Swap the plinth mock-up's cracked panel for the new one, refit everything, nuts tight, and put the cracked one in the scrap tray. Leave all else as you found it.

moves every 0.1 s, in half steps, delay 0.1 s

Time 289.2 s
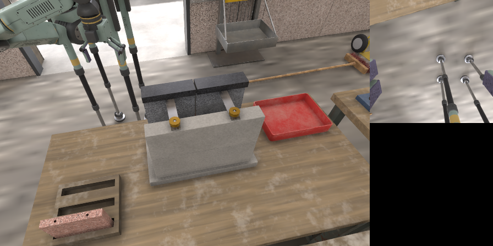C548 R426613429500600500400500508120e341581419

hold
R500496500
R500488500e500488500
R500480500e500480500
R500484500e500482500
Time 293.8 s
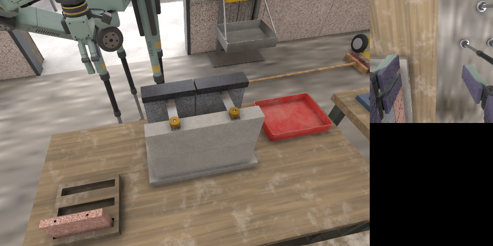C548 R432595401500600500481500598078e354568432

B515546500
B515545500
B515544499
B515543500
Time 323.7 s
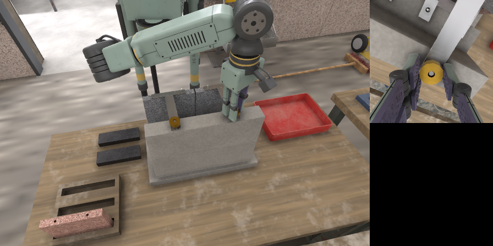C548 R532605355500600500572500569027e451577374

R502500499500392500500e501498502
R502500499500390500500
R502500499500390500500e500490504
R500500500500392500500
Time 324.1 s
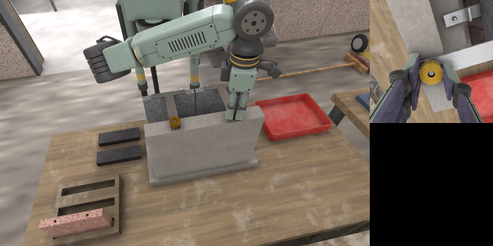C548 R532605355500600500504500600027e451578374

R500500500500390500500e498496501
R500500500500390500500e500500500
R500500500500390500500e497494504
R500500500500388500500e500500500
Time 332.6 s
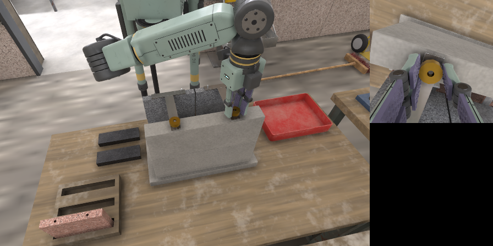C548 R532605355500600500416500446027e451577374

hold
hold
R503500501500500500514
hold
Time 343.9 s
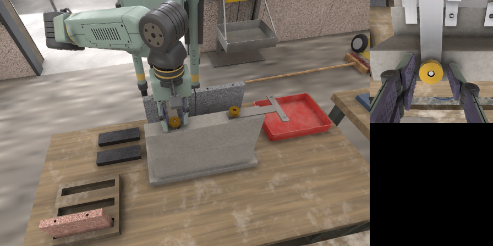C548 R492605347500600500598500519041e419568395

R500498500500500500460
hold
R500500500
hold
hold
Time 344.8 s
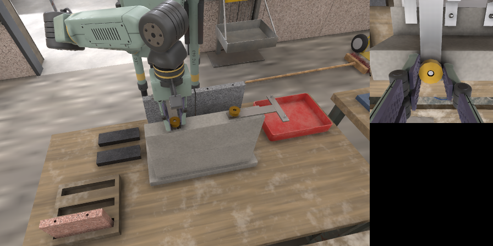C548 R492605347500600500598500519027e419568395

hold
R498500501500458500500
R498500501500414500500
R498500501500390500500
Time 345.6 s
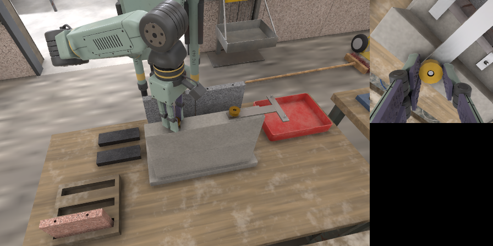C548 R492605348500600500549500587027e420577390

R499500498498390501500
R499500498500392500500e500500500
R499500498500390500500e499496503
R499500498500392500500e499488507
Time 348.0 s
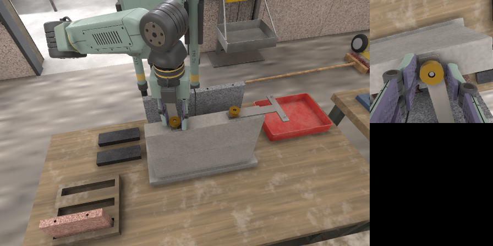C548 R492605347500600500401500516037e419571393

R500500500500610500500e498500501
R499500498499610498500e498502501
R500500500499610498500e499504498
R501500502500610500500
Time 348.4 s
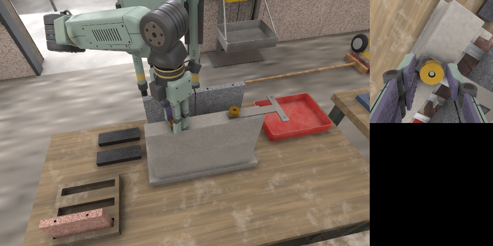C548 R492605347500600500441500580037e420569395

R500500500500608500500e500498500
R499500498500610500500e501498502
R500500500500608500500e499504498
R500500500500610500500e499502498
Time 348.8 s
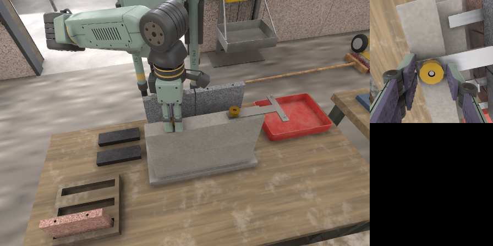C548 R492605347500600500514500599037e420568395

R500500500500608500500e498498501
R500500500500610500500e499504498
R500500500500608500500e499500503
R500500500500608500500e500502500
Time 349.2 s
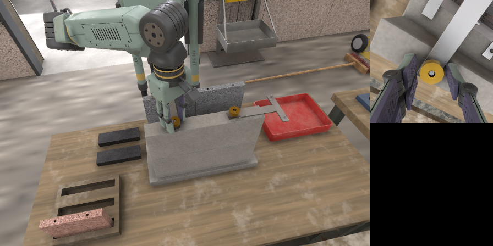C548 R492605347500600500580500559037e420568395

R500500500500608500500e499502498
R500500500500608500500e500500500
R500500500500610500500e499504498
R500500500500610500500e500500500
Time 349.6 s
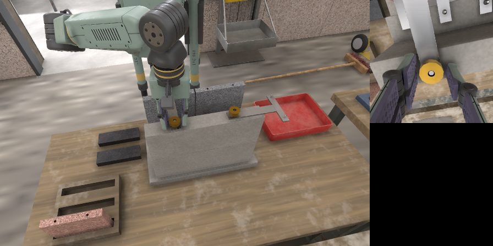C548 R492605347500600500599500487037e420568395

R500500500500610500500e500500500
R500500500500608500500e499502498
R500500500500604500500e500500500
R500500500500586500500
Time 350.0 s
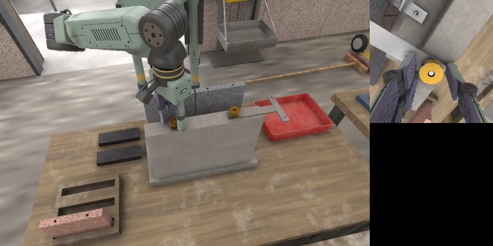C548 R492605347500600500561500421037e419569395

R500500500500562500500
R500500500500532500500
R500500500
hold
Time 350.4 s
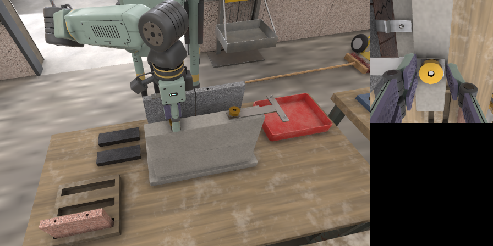C548 R492605347500600500519500402037e420566397

R500500500500500500463
hold
hold
hold
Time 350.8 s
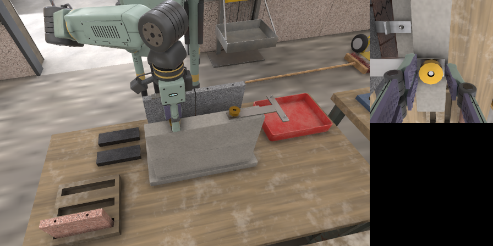C548 R492605347500600500518500402033e420566397

hold
hold
hold
hold
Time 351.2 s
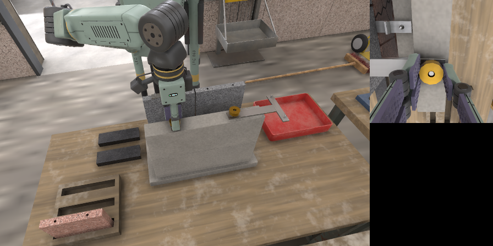C548 R492605347500600500518500402027e420566397

hold
hold
R500498500498456501500
R500498500498412501500e497540472
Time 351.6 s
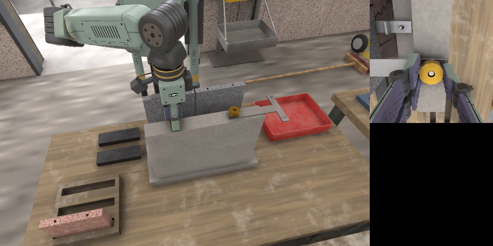C548 R492605347500600500521500402027e420566397

R500498500500394500500
R500498500500392500500
R500498500500390500500
R500498500500390500500e502520487
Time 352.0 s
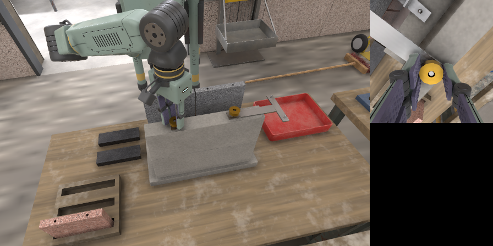C548 R492605347500600500582500443027e419574391

R500498500500390500500e500508496
R500498500500390500500e499496503
R500498500500390500500e500502500
R500498500500392500500e501498502
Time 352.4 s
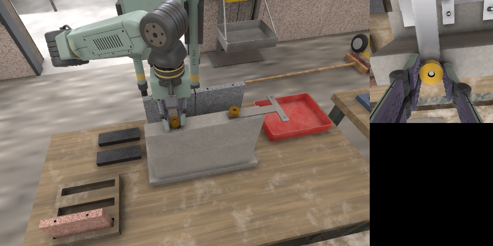C548 R492605347500600500599500517027e420577390

R500498500500390500500e500492504
R500498500500390500500e500498500
R500498500500388500500e500500500
R500498500500390500500e501504497
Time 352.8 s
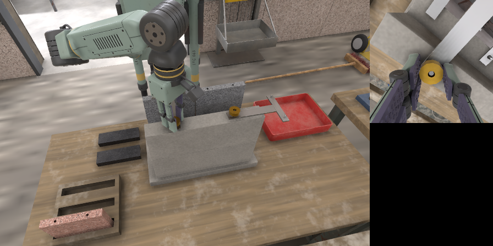C548 R492605347500600500559500581027e419577390

R500498500500390500500e502500499
R500498500500390500500e501502497
R500498500500390500500e502492504
R500498500500390500500e501502497
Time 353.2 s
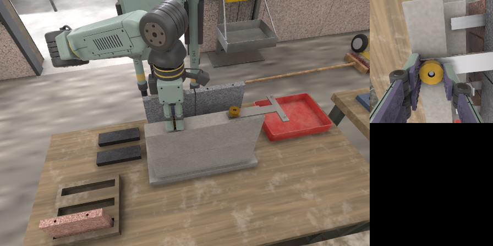C548 R492605347500600500485500599027e419577390

R500498500500390500500e504498498
R500498500500392500500e503506494
R500498500500390500500e503496501
R500498500500390500500e503496501
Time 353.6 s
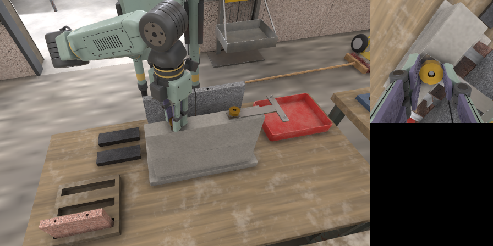C548 R492605347500600500419500559027e419578389

R500498500500392500500e502492504
R500498500500390500500e501502497
R500498500500390500500e502498499
R500498500500396500500
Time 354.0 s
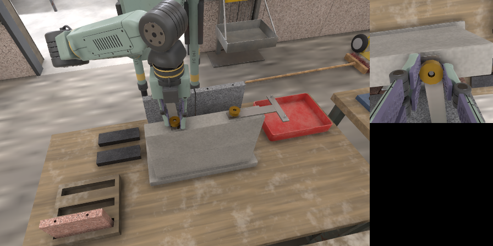C548 R492605347500600500401500485027e419577390

R500498500500416500500
R500498500500440500510
R500498500500468500500
hold
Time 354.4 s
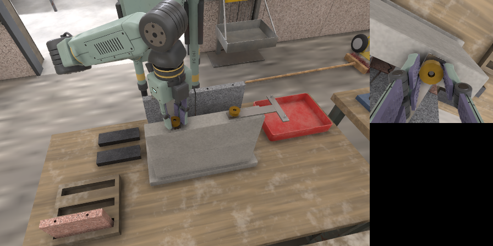C548 R492605347500600500423500436031e420581387

hold
R500502500500508500500
R500502500500544500500e498478513
R500500500500582500500
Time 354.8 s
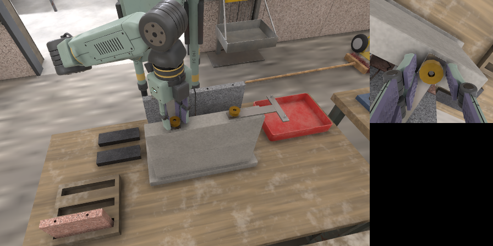C548 R492605347500600500421500438037e420581387

R500498500500604500500
R500500500500610500500
R500500500500608500500
R500500500500608500500
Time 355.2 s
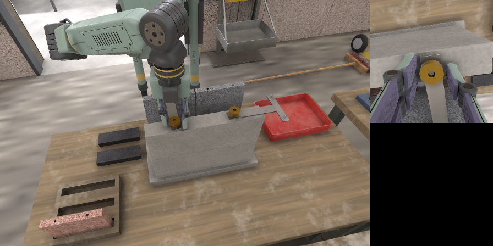C548 R492605347500600500400500507037e420574392

R500500500500608500500e501476515
R500500500500610500500e499496503
R499500498500610500500e498500501
R500500500500608500500e499504498
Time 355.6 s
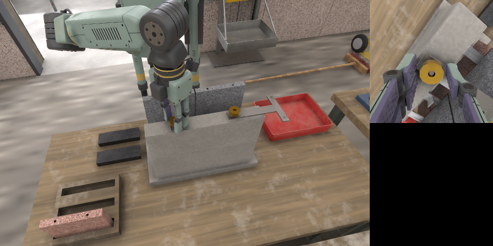C548 R492605347500600500433500574037e420568395

R500498500500612500500e499500503
R500500500500610500500e498502501
R500500500500608500500e497504499
R500500500500608500500e498500501
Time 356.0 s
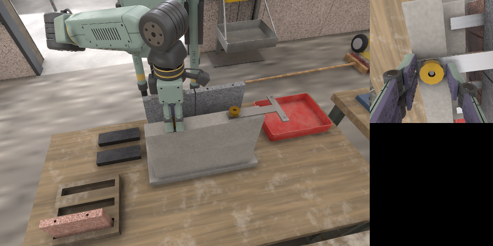C548 R492605347500600500505500600037e420568395

R500500500500610500500e499504498
R500500500500608500500e500500500
R500500500500610500500e501502497
R500500500500610500500e499502498
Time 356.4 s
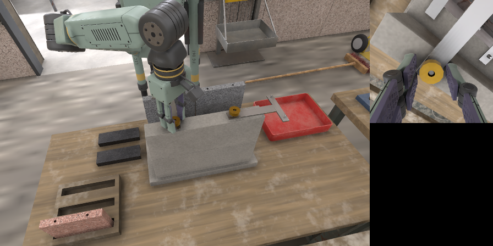C548 R492605347500600500573500568037e420569395

R500500500500610500500e501498502
R500500500500608500500e502494504
R500500500500612500500e501492506
R500500500500608500500e499502498
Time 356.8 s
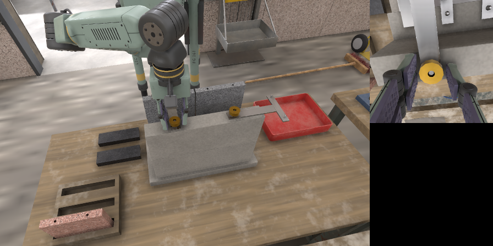C548 R492605347500600500600500496037e420568395

R500500500500610500500e500498500
R500500500500608500500e502500499
R500500500501608502500e501502497
R500500500500604500500e502500499
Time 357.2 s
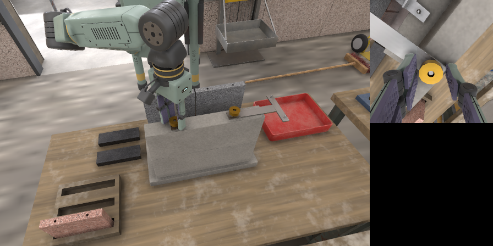C548 R492605347500600500569500427037e420568395

R500500500500586500500e501496502
R498500501500560500500e499510494
R500498500500532500500
hold
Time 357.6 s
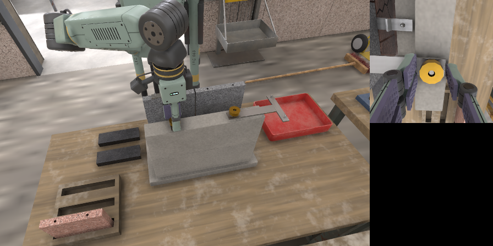C548 R492605347500600500521500402037e420569395

hold
R500500500500500500463
hold
hold
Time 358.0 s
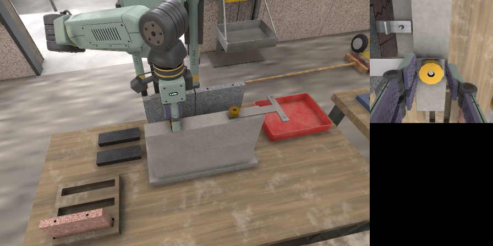C548 R492605347500600500519500402036e419569395

hold
hold
hold
hold
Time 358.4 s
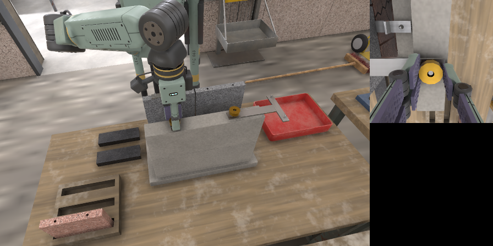C548 R492605347500600500519500402028e419569395

hold
hold
hold
R500500500500456500500
R500500500500414500500e499540473
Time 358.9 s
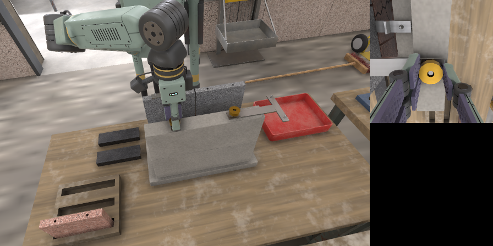C548 R492605347500600500519500402027e419569395

R500500500500392500500
R500500500500392500500e502526483
R500500500500390500500e502514492
R500500500500392500500e501504497
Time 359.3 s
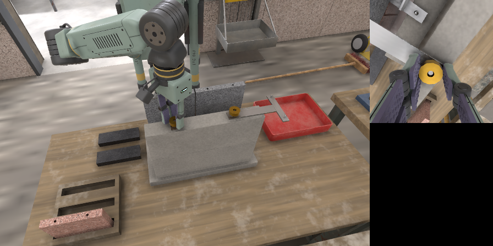C548 R492605347500600500576500435027e420576390

R500500500500392500500e501504497
R499500498500392500500e498492505
R499500498500390500500
R499500498500390500500e498500501
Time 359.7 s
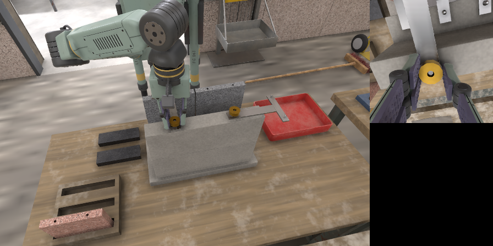C548 R492605347500600500600500507027e420577390

R499500498500388500500e501504497
R499500498500392500500e497496504
R499500498500392500500e498500501
R499500498499392498500e497496504
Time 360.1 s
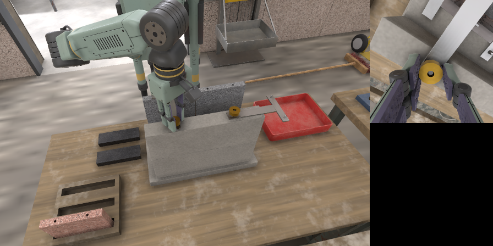C548 R492605348500600501565500576027e420577389

R499500498499390498500e499506498
R499500498500392500500e498502501
R501500497500392500500e500494504
R501500497500390500500e499496503
